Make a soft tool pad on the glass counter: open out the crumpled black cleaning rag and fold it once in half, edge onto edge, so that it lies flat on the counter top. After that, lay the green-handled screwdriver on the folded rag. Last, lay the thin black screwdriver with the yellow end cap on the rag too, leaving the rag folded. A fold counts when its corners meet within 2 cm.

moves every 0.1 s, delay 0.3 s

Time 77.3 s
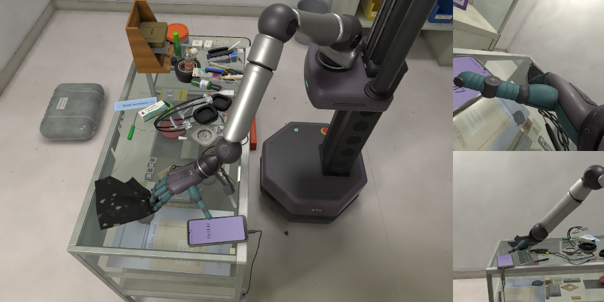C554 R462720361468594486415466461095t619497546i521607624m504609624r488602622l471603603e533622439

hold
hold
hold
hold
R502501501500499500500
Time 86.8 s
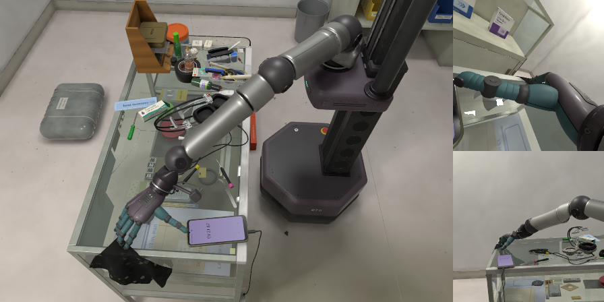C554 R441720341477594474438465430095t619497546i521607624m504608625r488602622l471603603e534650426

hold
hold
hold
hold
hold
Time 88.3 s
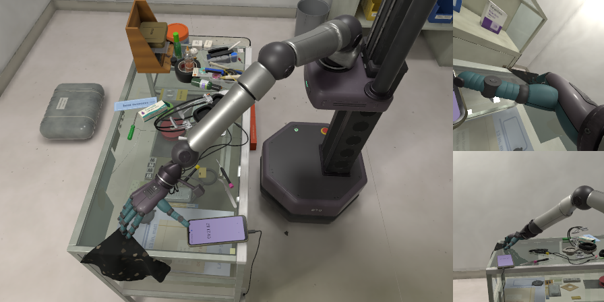C554 R442720350474594476430465437095t619497546i521607624m504609625r488602622l471603603e533637431

R512501541501515499500
R512501542501517499500
R511501544501519499500
R511501545501521499500
R511501546501522499500e507481506
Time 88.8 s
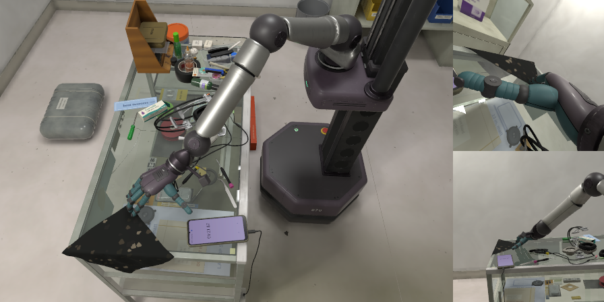C554 R446720365470594481420465451095t619497546i521607624m504609625r488602622l471603603e528627443

R513501545501523499500
R515501545501524499500
R517501543500525499500
R520501541500526499500
R522501540501527499500
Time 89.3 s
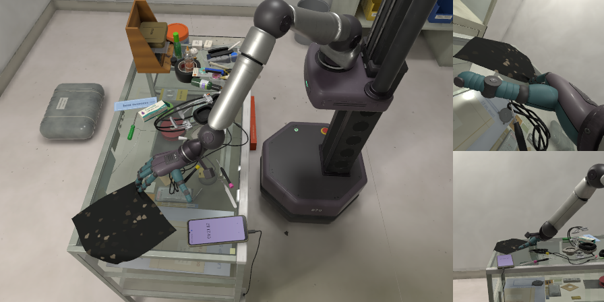C554 R450720382467594491409465476095t619497546i521607624m504609625r488602622l471603603e531619445

R522501537501525499500
R521501532501523499500
R515501523501516499500
hold
hold
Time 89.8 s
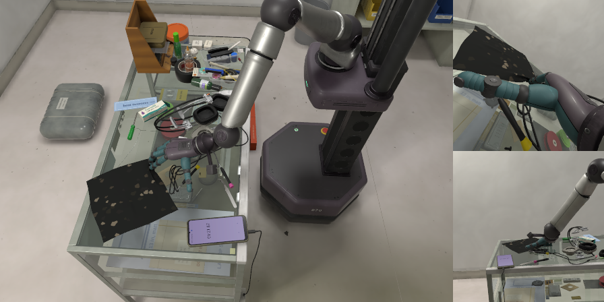C554 R457720396465594502406465506095t619497546i521607624m504609625r488602622l471603603e535614444

hold
hold
hold
R500491500
R498482498
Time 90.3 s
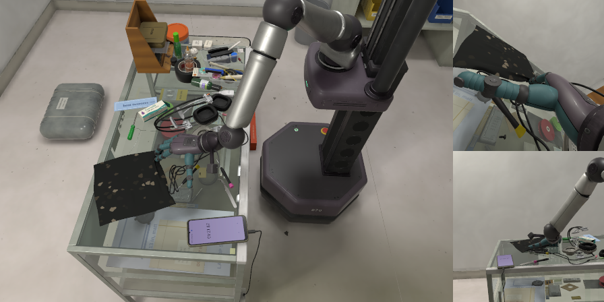C554 R459720400466594505407465513095t619497546i521607624m504609625r488602622l471603603e535614444

R492475489500502498500
R485473478500503497500
R476480464501505495500
R469487455502506493500
R467492450502507492500
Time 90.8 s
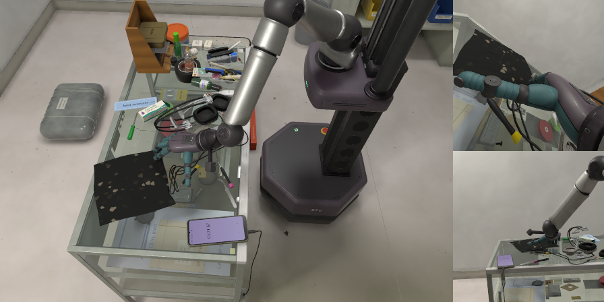C554 R457714397467594506407467515094t619497546i521606624m504607625r488602622l471603603e536612445

R467495450502507492500
R472496456501506493500
R476497464501505494500
R484497476
R490498488500502498500
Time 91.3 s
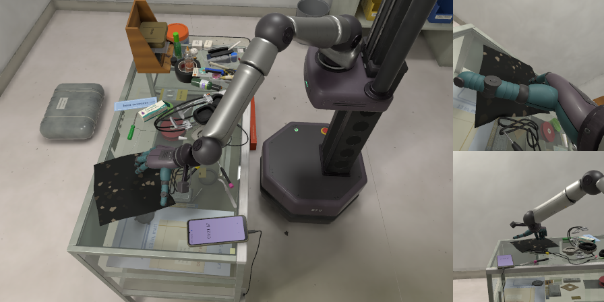C554 R445711379478597511406476522094t619497546i521606624m504607625r488602622l471603603e531632436

R496498496
hold
hold
hold
R501498501l501500500
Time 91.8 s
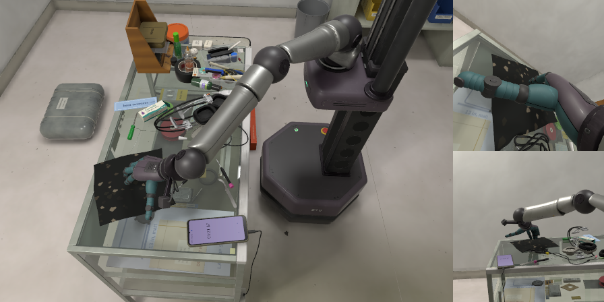C554 R441711373482598512405480525094t619497546i521606624m504607625r488602622l471603603e531645430

Rl501491505
Rl500491505
Rl501491504
Rl501490504
Rl501493503
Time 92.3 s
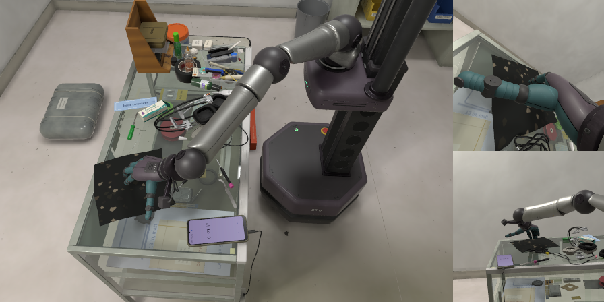C554 R441711373482598512405479525094t619497546i521606624m504607625r488602622l472596606e531645430

Rl501495502
hold
hold
R501507501498500505500l501498501
R502515501496499510500
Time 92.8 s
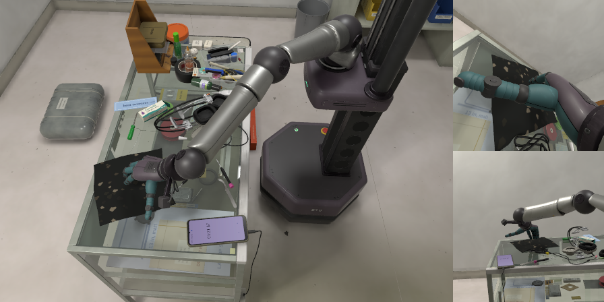C554 R441711373482598512405479525094t619497546i521606624m504607625r488602622l473586610e531645430

R502521502495499513500l501499500
R502522502495499513500l500503499
R502520501496500509500l500505499
R502516501
R502511501
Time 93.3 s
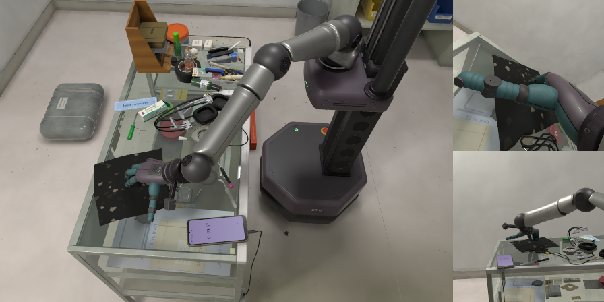C554 R440716373471595508408470526094t619497546i521606624m504607625r488602622l473582611e531643431

R501504501500500501500l500501500
R501503501
hold
Rl501499500
hold
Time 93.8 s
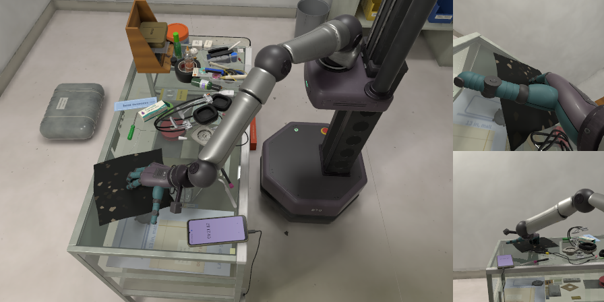C554 R440720372466594507410465526095t619497546i521606624m504608625r488602622l473586610e532644430

R500502502499499499500l501498501
R493502503499495499500l501497501
R485502505500489499500l501498501
R480502507500485499500l500503500
R479502509500482499500l500504499
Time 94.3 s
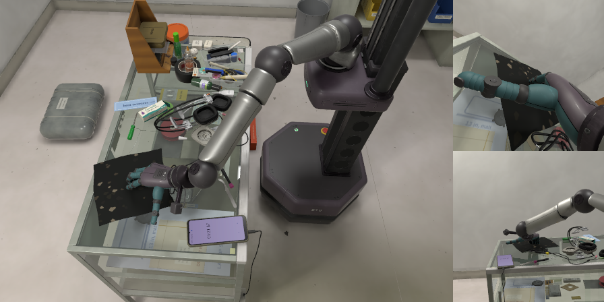C554 R440720372465594506410465525095t619497546i521606624m504609625r488602622l473584610e532644430

R482501510500479499500l500503500
R487501511500477499500l501498501
R491501512500475498500l501499500e489478524
R493501513499475498500l500501500
R494501514499475498500l501500500
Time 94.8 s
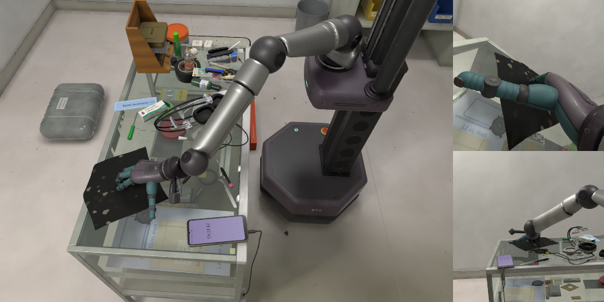C554 R432720375464593499407464503095t619497546i521606624m504608625r488602622l473585610e527639437

R496501515500475499500l501498501
R497502517500475499500l501499500
R498502517500475499500
R500502518500475498500l501500500
R500502519500475498500l501498500
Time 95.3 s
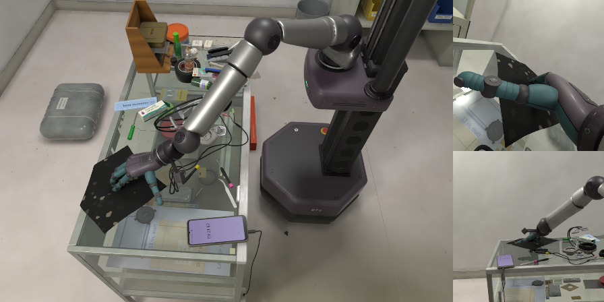C554 R430720379467594487411465472095t619497546i521606624m504608625r488602622l473583610e524631446

R501500520501476496500
R501499522501476494500l501500500
R502498524502477492500l502498500
R502497525503477490500
R502496526503478489500l501500500
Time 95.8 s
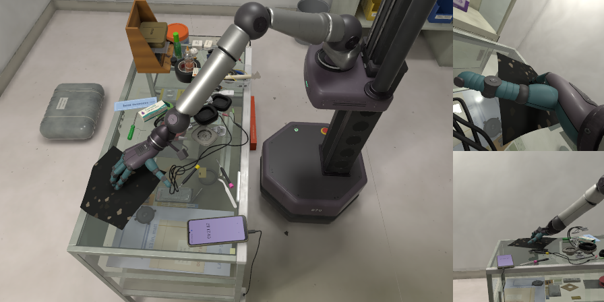C554 R429720385477595477425468443095t619497546i521607624m504609624r488602621l473583610e517631461

R503496524503480489500l502499500
R503498519503486492500
R503500512502492495500l501501500
Rl501501500
R501502503501498498500l501501500
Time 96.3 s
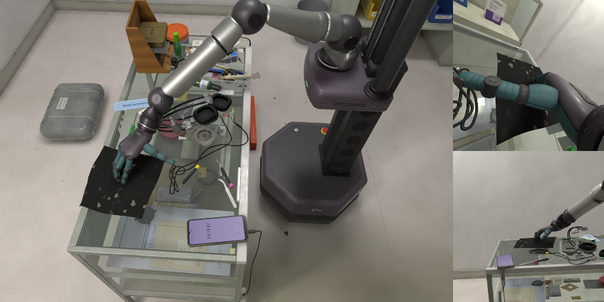C554 R430718393493597476438477425095t619497546i521606624m504610624r488603621l473580611e516631465

R501502502l500503499
Rl500504499
Rl500505499
R501502502l500505499
R499502503501497499500
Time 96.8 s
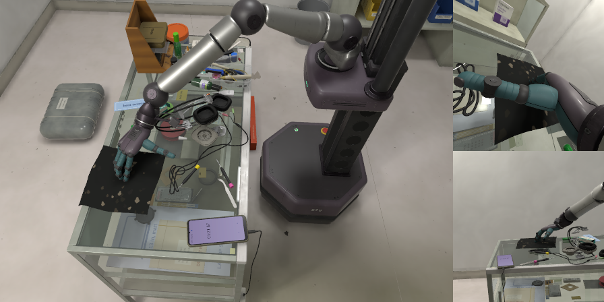C554 R431718394495597477440478423095t619497546i521606624m504610624r488603621l473582611e516632466

R496502505501494499500l500501500
R493502506501491499500
R492502507501490499500
Rl501499500
R497502505
